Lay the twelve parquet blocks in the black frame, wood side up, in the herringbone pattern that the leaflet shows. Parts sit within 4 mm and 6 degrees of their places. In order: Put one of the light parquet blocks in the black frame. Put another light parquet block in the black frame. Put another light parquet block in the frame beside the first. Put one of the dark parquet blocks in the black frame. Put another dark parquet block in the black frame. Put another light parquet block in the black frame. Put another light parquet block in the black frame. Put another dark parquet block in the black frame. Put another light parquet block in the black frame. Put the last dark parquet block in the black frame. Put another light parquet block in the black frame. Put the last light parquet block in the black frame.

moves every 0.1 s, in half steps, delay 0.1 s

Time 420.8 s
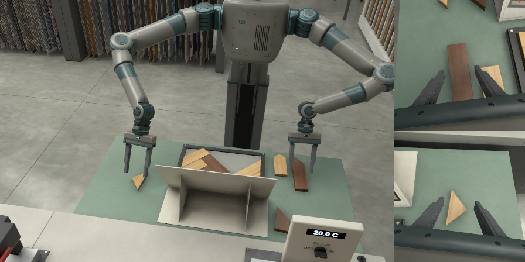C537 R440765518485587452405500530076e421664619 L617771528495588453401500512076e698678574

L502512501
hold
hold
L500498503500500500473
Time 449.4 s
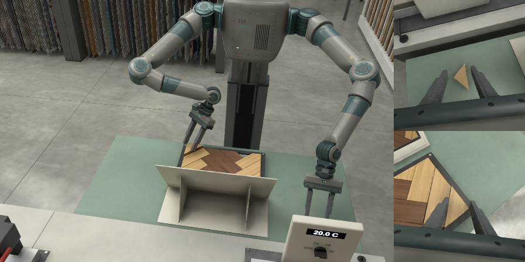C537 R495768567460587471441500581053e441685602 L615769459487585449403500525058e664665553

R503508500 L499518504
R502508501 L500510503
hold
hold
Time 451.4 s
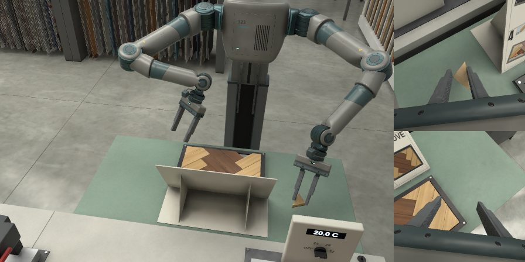C537 R477743560461587471441500581090e428668609 L599759485468585457420501560037e676654556

R378454460e439450579 L423486633502556501500
R382474461501502498500e449464572 L423488633502556501500
R398496467e463482558 L423490633500556500500
R420516474e479498539 L424492632500554500500
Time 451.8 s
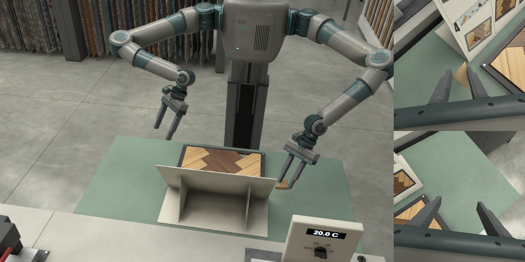C537 R461739555461588472441500581090e419661621 L588758502459585467438501579037e680654558

R449530484e490508522 L424494632502554501500e486496491
R472532493e497512510 L426494633502556501500e485506490
R487526497e500512503 L427496634502556501500e477506487
R497514500e501506498 L427496634502556501500e468496482
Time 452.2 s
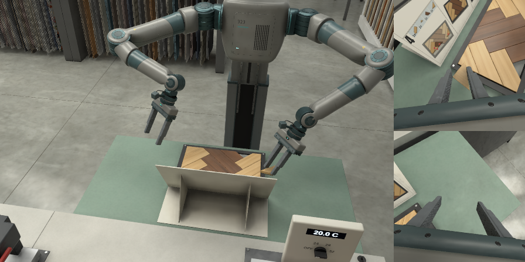C537 R455744552461588472441500581090e418662624 L577757522451585480463501593037e678654557

L427498634502554501500e455494479
L429502633500554500500e452506479
L434506629500552500500e451518481
L437510622500550500500e451520481
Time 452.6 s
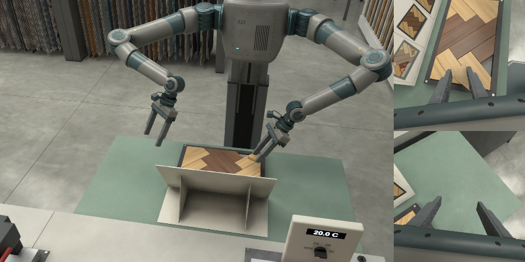C537 R454745552461588472441500581090e418662624 L565757542447585495491501600037e672654554

L447516607502544501500e448518481
L456522586502536501500e447520483
L470528563502526501500e454520486
L483530540e466518491
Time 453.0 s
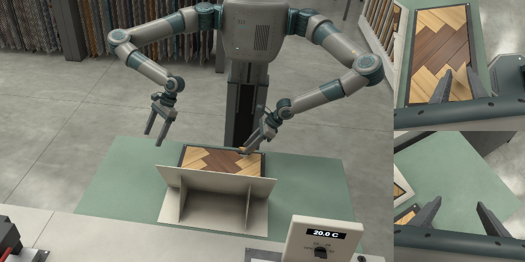C537 R454745552461588472441500581090e418662624 L557761556447585507513500599037e665658552

L492526522500508500500e481516495
hold
hold
hold
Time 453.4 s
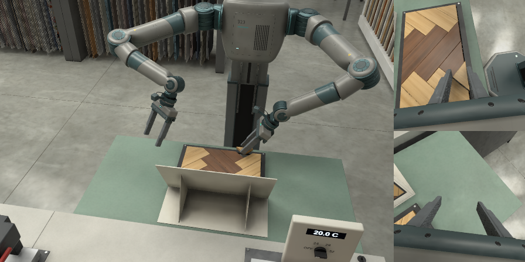C537 R454745552461588472441500581090e418662624 L556764559447585509516500599037e663660551

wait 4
L504500501
hold
hold
hold
